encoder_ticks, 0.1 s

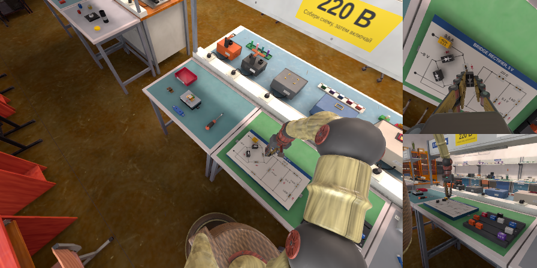R joints -31 38 31 81 0 30 -13, 549 312 109, -1 -1 -100, 70 -72 0, 19. Torso joints 383. Base. Camera 15 249 1054, 26 37 -89, 82 -57 0
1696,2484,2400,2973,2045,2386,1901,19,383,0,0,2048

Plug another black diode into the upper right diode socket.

1684,2519,2399,2944,2058,2380,1816,0,383,0,0,2048
